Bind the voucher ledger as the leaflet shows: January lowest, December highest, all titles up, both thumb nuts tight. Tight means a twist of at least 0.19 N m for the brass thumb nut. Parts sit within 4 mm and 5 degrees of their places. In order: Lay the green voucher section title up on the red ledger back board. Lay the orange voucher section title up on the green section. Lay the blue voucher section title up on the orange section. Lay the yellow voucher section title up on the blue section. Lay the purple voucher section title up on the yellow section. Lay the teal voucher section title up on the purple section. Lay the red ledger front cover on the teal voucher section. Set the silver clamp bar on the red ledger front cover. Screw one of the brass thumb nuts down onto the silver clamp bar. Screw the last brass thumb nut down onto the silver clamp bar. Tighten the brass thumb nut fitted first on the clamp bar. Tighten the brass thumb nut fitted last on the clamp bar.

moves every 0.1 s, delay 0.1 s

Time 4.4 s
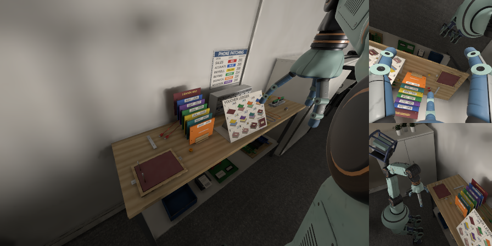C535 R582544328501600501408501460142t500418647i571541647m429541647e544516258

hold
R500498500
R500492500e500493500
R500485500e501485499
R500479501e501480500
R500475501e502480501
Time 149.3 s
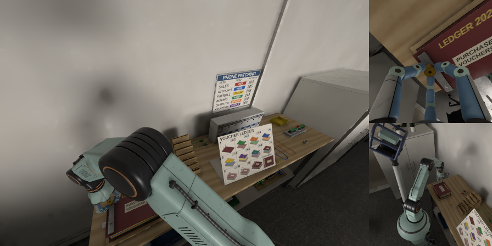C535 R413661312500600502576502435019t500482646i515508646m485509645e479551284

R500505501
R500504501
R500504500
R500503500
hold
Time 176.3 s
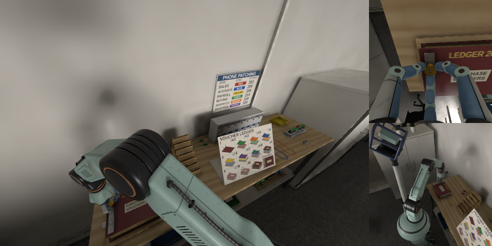C535 R412663312500600500600500490025t500479646i518510646m481510646e478553285

R500500500500453500500i505503500m496503500
R500500501500446500500
R500500500499445500500
R500500500499446500500
R500500500500446501500
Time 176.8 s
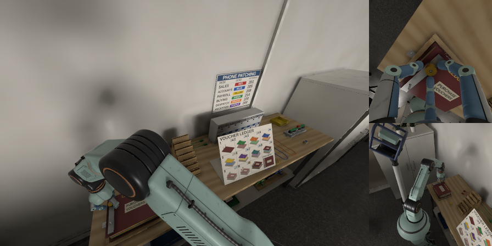C535 R412663312500600500564500577035t500474646i522513646m477512646e478553285

R500500500500446501500
R500500500500445500500
R500500500500445500500
R500500500499446500500
R500500500499446500500
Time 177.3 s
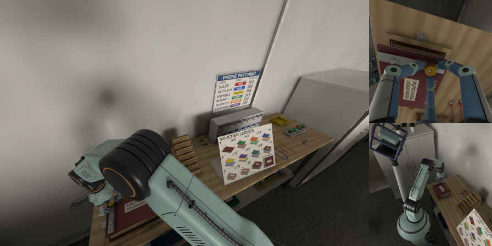C535 R412663312500600500466500594036t500474646i523513646m477512646e478552285

R500500500500446500500
R500500500500445500500
R500500500500445500500
R500500501500445500500
R500500500500447500500
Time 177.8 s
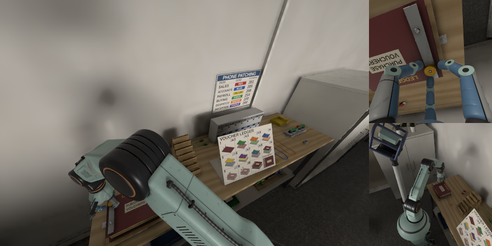C535 R412663312500600500402500518036t500474646i523513646m477512646e478552285

R500500500499447500500
R500500500499446500500
R500500500500446501500
R500500500500446501500
R500500500500445500500
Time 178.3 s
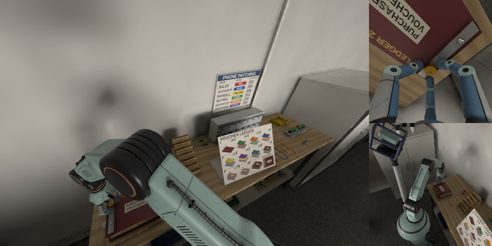C535 R412663312499600500434499425036t500474646i523513646m477512646e478552285

R500500500500446500500
R500500500500446500500
R500500500500446500500
R500500500500445500500
R500500500500446501500
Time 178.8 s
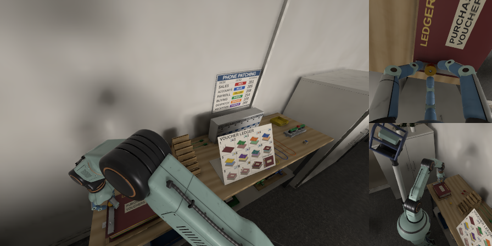C535 R412663312500600500532500405036t500474646i523513646m477512646e478553285

R500500500500446501500
R500500500500449500500
R500500500500469500500
hold
hold
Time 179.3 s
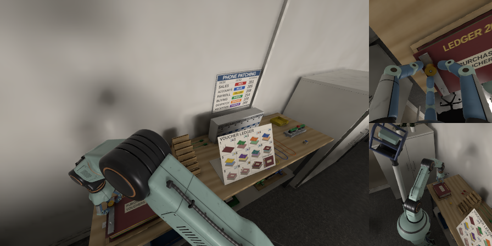C535 R412663312500600500585500447036t500474646i523513646m477512646e478552285

R500500500500500500500
hold
Rt500505500i496498500m505498500
R500500500500501500500t500511500i491495500m510495500
Rt500511500i491495500m510495500
R500500500500502500500t500501499i498499499m502499499
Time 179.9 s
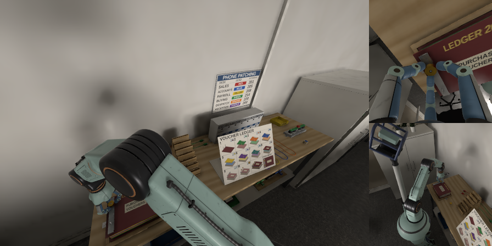C535 R412663312500600500585500447022t500482647i517510647m483510647e478552285

R500500500500504500500t500505497i493496496m508495495
R500500500500507500500t500511493i485491491m515491490
R500500500500513500500t500515493i481489490m519489489
R500499500500527500500i482490490
R500499500500540500500m517488490
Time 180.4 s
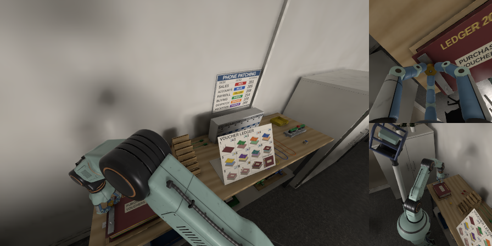C535 R412663312500600500569500428019t500483645i516508645m485510645e478553285

R500499500500546500500t500509496i488494494m510491494
R500499500500547500500t500511495i486493493m512490493
R500499500500547500500t500512494i484492491m515489491
R500499500500547499500t500514493i482491490m517489490
R501500500500547499500
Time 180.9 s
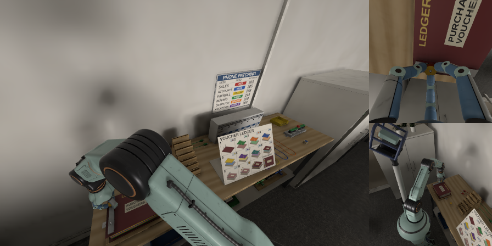C535 R412663312500600500487500401019t500482646i516508645m485509646e478553285

R501500500500547500500m516488490
R501499500500546500500
R500499500500547500500
R500500500500547500500
R501499500500546500500
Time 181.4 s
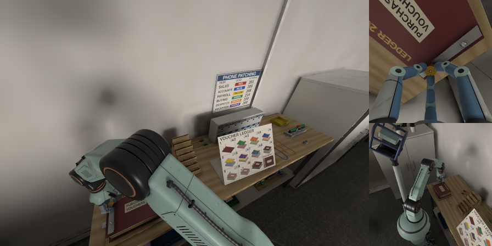C535 R412664312499600500415499447019t500482645i516508645m485509645e478552285

R501499499500542499500
R500500499500537499500
R500499499500535500500
R500499499500534500500i481493490m515487490
R500499499500535500500
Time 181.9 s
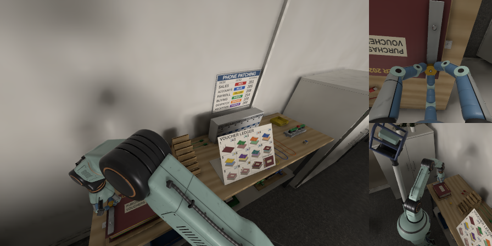C535 R412664312500600500401500516019t500482645i517507645m486509645e478553285

R500499499500533500500
R500499499500525500500
R500499499500516500500
R499499499500512500500i480495489m514486490
R499499499500512500500
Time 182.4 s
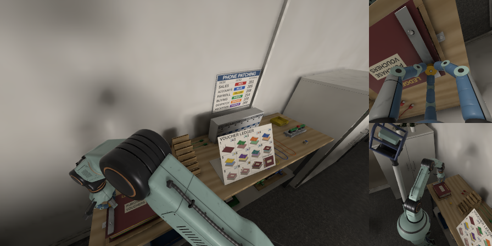C535 R412664312500600500417500556019t500483645i517507646m486509645e478553285

R499499499500511500500
R499499499500512500500
R499499499500512500500
R499499499500511500500i479495490m513488491
R499499499500511501500
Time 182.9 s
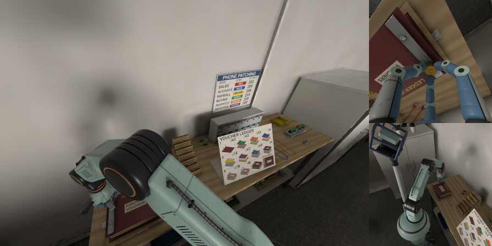C535 R412664312500600500431500572019t500483645i517507645m486508645e478553285

R499499499500512501500
R500500500500497500500
Ri478496489
hold
hold
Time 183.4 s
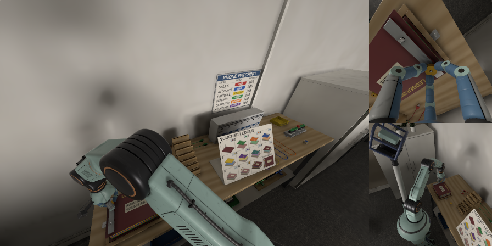C535 R413664312500600500432500573018t500483645i517508646m485507645e478552285

hold
Rt500509496i486496494m510493495
R500499500t500502499i496499499m502498499
R500498500t500498500i501501500m499501500
R500496500500500500500t500496500i503502500m497501500
R502488501500498500500t500494500i505504500m494503500
R507481502500496499500t500493500i505504500m493505500
R521483507500491499500t500495501
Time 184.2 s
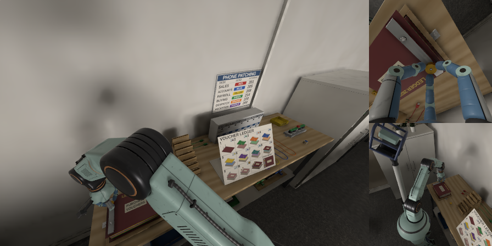C535 R413660313500600500430500571029t500477646i521511646m481509646e481550284

R535489512500486500500t500497501m497503501
R542495515499483500500
R543499515499483500500
R542502514500483500500m500501500
R542504514500483499500
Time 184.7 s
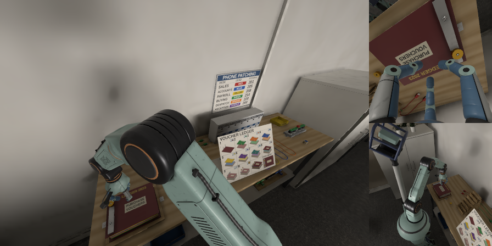C535 R433656319499600500413500549038t500473647i524513646m476513647e493539287

R543505514500483499500
R543505515500483499500
R543505515500483500500
R542506514500484500500
R542507514500484499500
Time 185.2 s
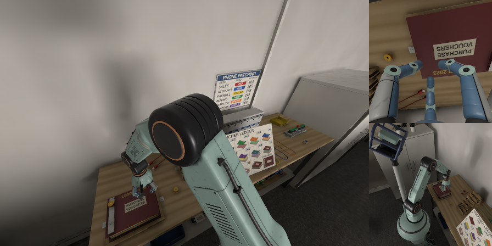C535 R457659327499600500402500519038t500473647i524513646m476514646e505534291

R541509514500483499500
R538514513500483500500
R537520512500484500500
R534524511501484499500
R529524510501485499500
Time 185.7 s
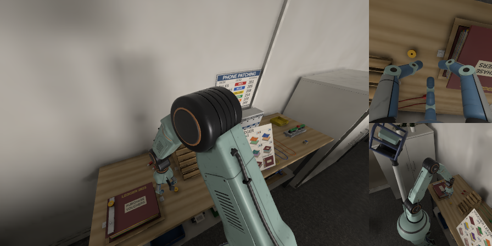C535 R478667335500600499401500488038t500473647i524513646m476514646e511535298

R522520507500488500500
R515514505500492500500
R508507503
R503503501
R501501500
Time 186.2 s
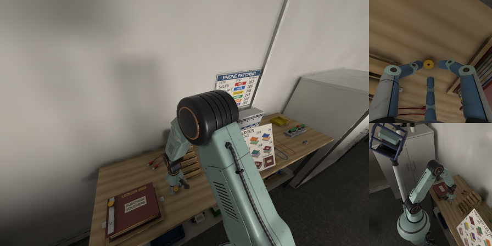C535 R487675338500600500404500472038t500473647i524513646m476514646e512538303

R500500500500499500500
hold
hold
R501508501
R502516503
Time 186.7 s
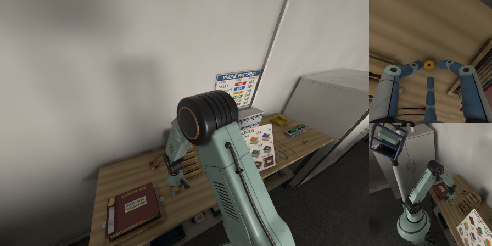C535 R487675338500600500404500471038t500473647i524513646m476514646e512539304

R501517503
R500514501501501500500
R500508500
hold
R500500500
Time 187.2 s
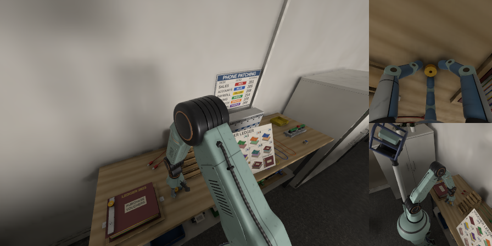C535 R488683339500600500404500472038t500473647i524513646m477514646e510542307

hold
Rt500506500i495498500m505497500
Rt500511500i490495500m510494500
R500501500t500508500
Rt500504498i496498498m505497498
Rt500507496i491495495m508495495
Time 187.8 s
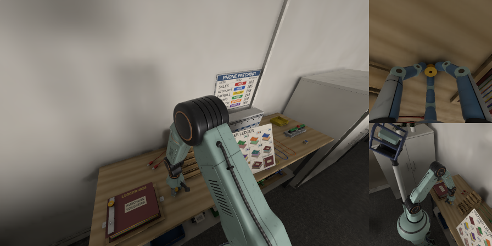C535 R488683339500600501404500472022t500481647i517510647m483510647e510542307

Rt500512494i486492492m514492492
hold
hold
Ri488492494m512493494
hold
hold
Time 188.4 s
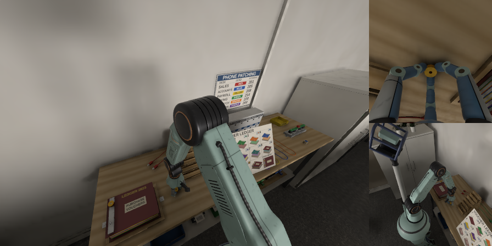C535 R488683339500600501404500472020t500483645i516509645m485509645e510543307

hold
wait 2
R500498500500499500500
R499490499500497500500
R496481498500495500500
R492479494500490500500
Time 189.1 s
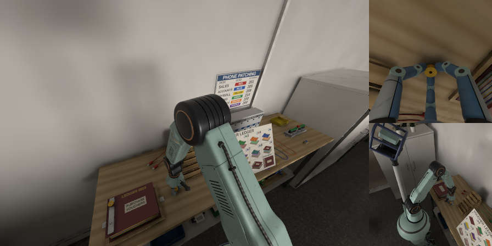C535 R487679338500600501405500467020t500483645i516509645m485509645e511540305

R487480491499484500500
R485481490499482500500
R484481490500481500500
R484482490500482500500t500510496m511492494
R484483490499482500500
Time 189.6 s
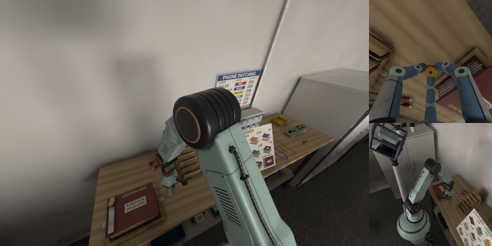C535 R479668333500600501421501439020t500483646i516509645m485509645e511534296

R483484489500482500500
R481485488500482500500
R480487487499481500500
R480488487499481500500
R480490487500482500500
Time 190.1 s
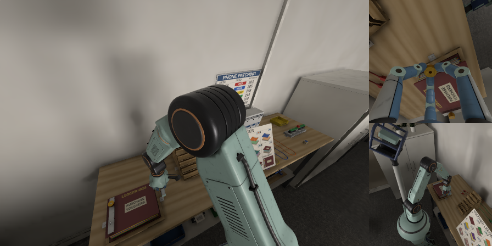C535 R469660326501600500448501415020t500482646i516509645m484509645e509531289

R479492487500482501500
R479493486499482501500
R480493486499482500500
R479493486500482500500
R479493486500482500500
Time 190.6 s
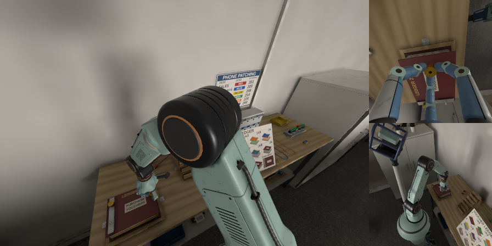C535 R458656318500600501480501402020t500482646i516509645m484509645e506530285

R479493486500482500500t500511495i489491494
R479493486500482501500
R479493486499482501500
R479492486499481500500
R479493486500482500500
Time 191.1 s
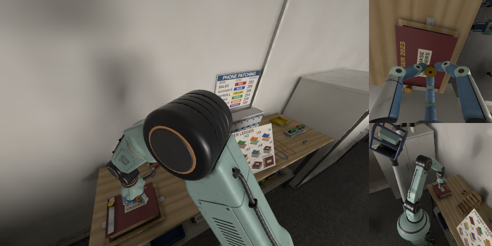C535 R446652311500600500515500401020t500482646i516509646m485509645e502531281

R479493486500482500500
R479495487500482500500
R478497486499481500500
R478499485499482501500
R479502486500482501500
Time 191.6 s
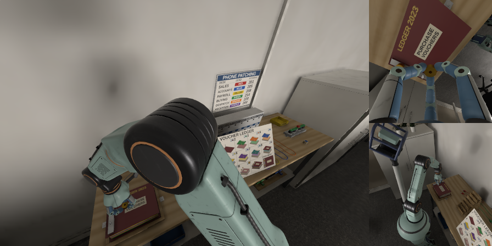C535 R434649303500600500548500412020t500482646i516508646m485509645e496533277

R479505486500482500500
R479507486500482500500
R480509487500482501500
R482509488499483501500
R487507491499488500500
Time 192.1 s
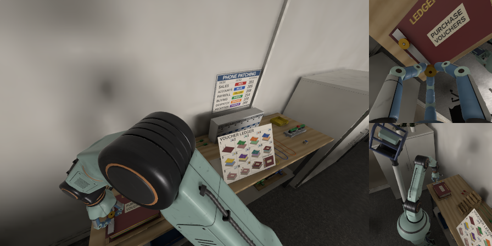C535 R423653295500600500575500434020t500482646i516508646m485509645e488538275

R491504494500492500500
R496502497
R499500500500499501500
R500500500
hold
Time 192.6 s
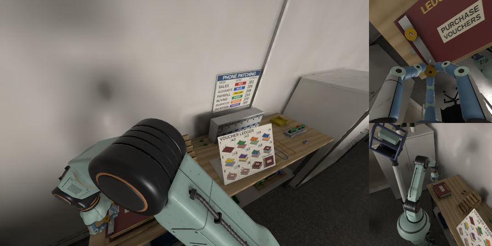C535 R420655294500600500580500440020t500482646i516508646m485509645e486540275

hold
hold
R500505500
R500510501501500500500
R500512501
R500510500501500500500
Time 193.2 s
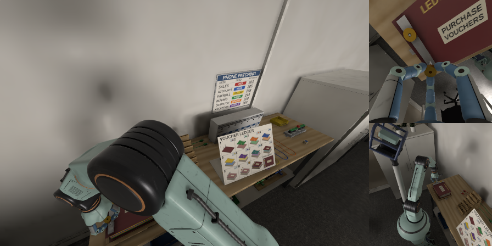C535 R420658294500600501580501440020t500482646i516508646m485509645e485541275

R501505500i488492493m510492495
hold
R500500500
hold
hold
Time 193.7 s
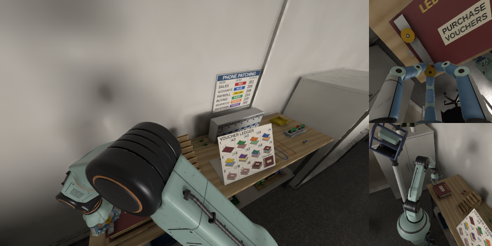C535 R420660294500600502580501440020t500482646i516509645m484508646e484542275

hold
R500501499
R500503499
R500505500
R500505500
R500505500
R500505500
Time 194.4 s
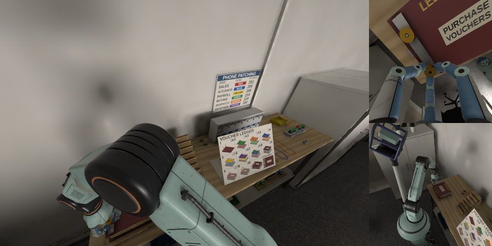C535 R420662294500600502580501440020t500482646i516509645m484508646e483543275

R500504500
R500503500
R500503500
hold
hold
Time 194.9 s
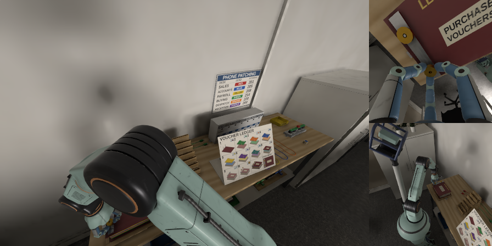C535 R420664294500600502580501440020t500482646i516509645m484508646e482544276

R500501500500522500500i489491494m511493494
R500501500500545501500
R500501501501553501500
R500501501500553500500
R500501500500552500500
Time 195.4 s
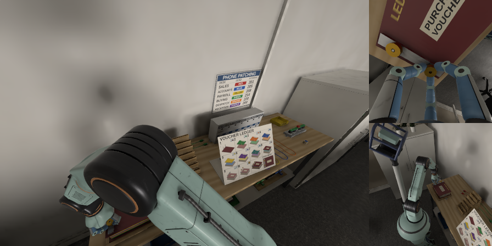C535 R420664294499600502528502404020t500482646i516508645m485509645e482544276

R500501501500553501500
R500501500500554501500
R501501500500553501500
R501501500500552500500
R501501500500554500500
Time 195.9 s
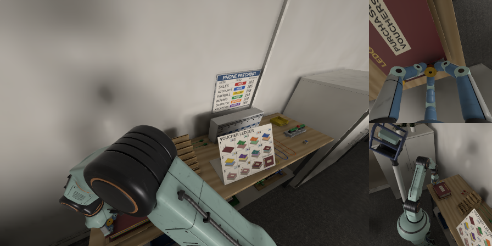C535 R420664294499600502434501425020t500482646i516508645m485509645e482544276

R500501500500553501500
R500501500500553501500
R501501500500553501500
R500501500500553501500i488493494m510491495
R500501500500554501500
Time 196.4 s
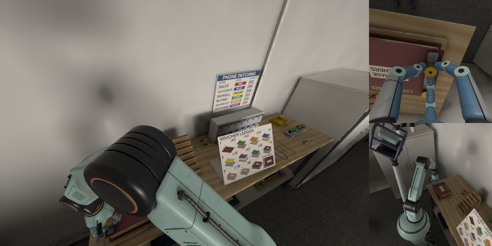C535 R420664294499600502401499517020t500482646i516508645m485509645e482544276

R500501499500553501500
R500501499500552501500
R500501500500553501500
R500501500500553501500
R500501500500552500500
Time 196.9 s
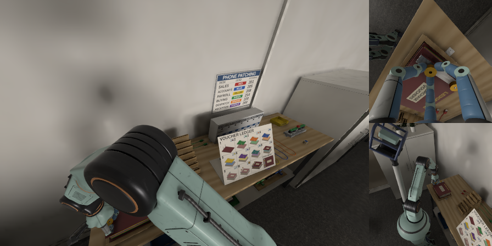C535 R420664294499600502462498592020t500482646i516508645m484508646e482543276

R500501500500553500500
R499501500500554501500
R499501500501552501500
R499501500501553501500
R499501500500552501500
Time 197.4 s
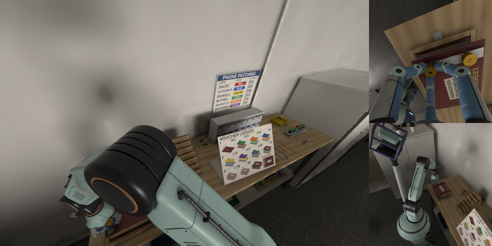C535 R420664294500600502558499581020t500482646i516508645m484508646e482544276

R500501500500553501500
R499501500501554501500
R499501500501550501500
R500501500500530501500
R500501501500510500500
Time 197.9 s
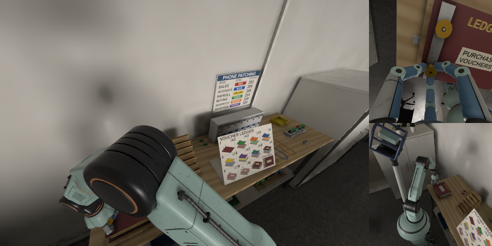C535 R420664294499600502600501501020t500482646i516508646m484508646e482543276

hold
hold
R500500500500500500500
hold
hold
hold
R500500500
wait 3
R500500500500499500500t500508497i491495496m508494496
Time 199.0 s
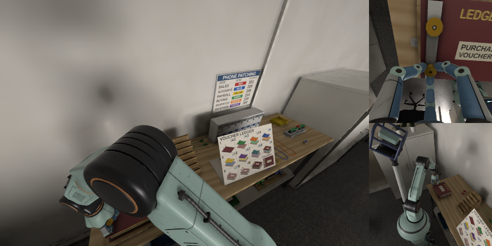C535 R421664294500600502600500497020t500482646i516508646m484508646e482543276

R500500501500497500500t500502499i497498499m502498499
R499499501499493500500t500499500i501501500m499501500
R499499501498486499500t500497500i503501500m497502500
R499499501499470500500t500495500i505502500m495503500
R500499500499454500500t500494500i506503500m495504500
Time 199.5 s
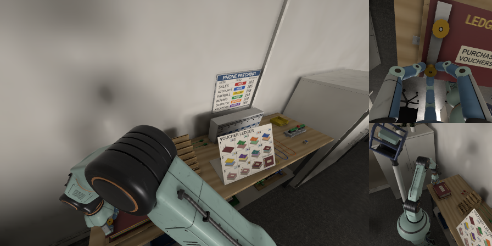C535 R420663294500600500597500523027t500479646i519510646m481510646e482544276

R501500500500447500500i504502500m496503500
R500500500500446500500i502502500
R500500500499445500500
R500500500499446500500
R500500500499445500500
